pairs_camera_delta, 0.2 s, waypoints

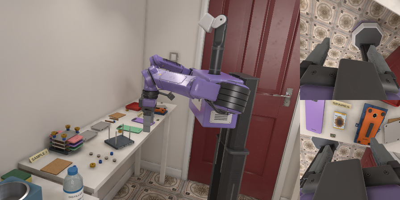R 25 -86 1634, -7 96 26, -4 -27 96, 94. L -6 106 938, -6 96 27, 15 -25 96, 94. Base. Camera 566, 6 -96 -27

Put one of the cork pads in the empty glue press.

R: position x=-2 y=+1 z=+0 rotation rx=+0.0 ry=+0.0 rz=-0.1 | L: position x=-2 y=+1 z=+0 rotation rx=+0.1 ry=+0.0 rz=-0.2 | base forward=+28 left=+0 turn_left=-2.1
